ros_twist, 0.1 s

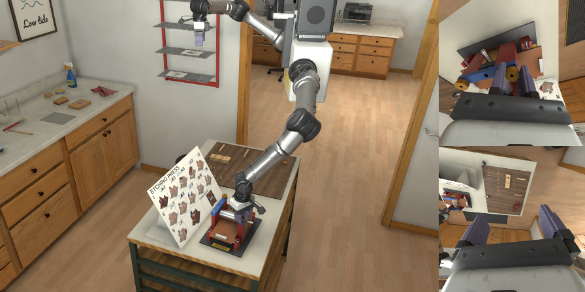R 544 -86 699, 0 0 -100, 0 -100 0, 94. L 307 647 157, 0 0 -100, 78 62 0, 25. Base. Camera 346 1841 1195, 4 -86 -50, -100 -5 1

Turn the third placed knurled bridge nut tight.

right_twist: {linear: {x: 0.000, y: 0.000, z: 0.000}, angular: {x: 0.00, y: 0.00, z: 0.00}}
right_gripper: {position: 0.094}
left_twist: {linear: {x: 0.000, y: 0.000, z: 0.000}, angular: {x: 0.00, y: 0.00, z: -1.98}}
left_gripper: {position: 0.000}
cmd_vel: {linear: {x: 0.000, y: 0.000}, angular: {z: 0.00}}
